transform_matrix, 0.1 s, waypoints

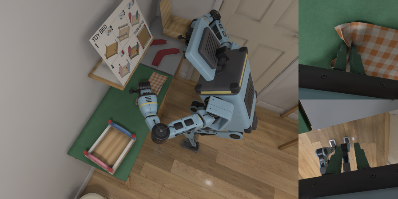R 378 -204 910, 0 0 -100, 1 -100 0, 26. L 522 259 794, 0 0 -100, 2 -100 0, 9. Base. Camera 288 863 1965, 15 -48 -86, -91 -40 6
right matrix: 1.000 0.010 -0.002 0.378 0.010 -1.000 -0.003 -0.204 -0.002 0.003 -1.000 0.910; gripper: 0.026
left matrix: 1.000 0.022 0.003 0.522 0.022 -1.000 0.000 0.259 0.003 0.000 -1.000 0.794; gripper: 0.009
base: 0.000 0.000 0.000

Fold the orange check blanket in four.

right matrix: 1.000 0.018 -0.004 0.379 0.018 -1.000 -0.001 -0.204 -0.004 0.001 -1.000 0.910
left matrix: 1.000 0.014 -0.004 0.522 0.014 -1.000 -0.002 0.254 -0.004 0.002 -1.000 0.790; gripper: 0.005
